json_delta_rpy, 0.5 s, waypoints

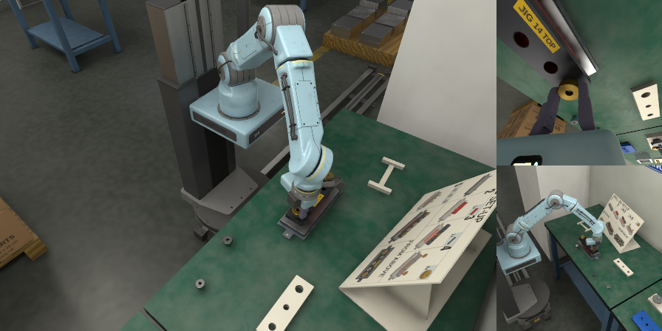R 545 -315 899, -1 0 -100, 93 -36 -1, 29. Base. Camera 787 -809 1630, -45 53 -72, 78 63 -2

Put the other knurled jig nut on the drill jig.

{"arm": {"position": {"x": -13.7, "y": -11.6, "z": 0.8}, "rotation": {"roll": -0.6, "pitch": -0.1, "yaw": -64.5}, "grip": 0.01}}
